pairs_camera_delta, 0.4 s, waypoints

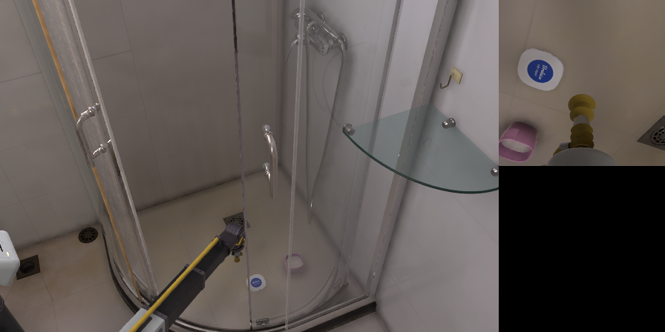R -51 392 2159, 3 69 72, -87 -33 36, 40. Camera 1958, -3 -69 -72

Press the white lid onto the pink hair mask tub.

position x=+78 y=+87 z=+48
